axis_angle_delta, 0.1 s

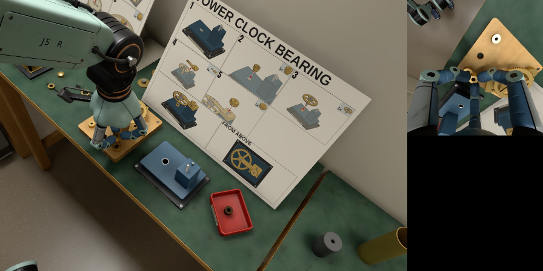R 450 181 40, 0 0 -100, 85 53 0, 13, tips 0 -18 130, 11 6 132, -11 6 132. Base. Camera 361 -188 612, 39 44 -81, 88 -43 19

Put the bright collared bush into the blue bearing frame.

position: 3.6 -3.7 0.1; rotation: 0.00 0.00 1.00 8.0; gripper: 0.0; thumb: 0.0 1.2 -0.8; index: -2.1 -1.2 -1.9; middle: 2.0 -1.1 -1.8
base: 0.0 0.0 0.0
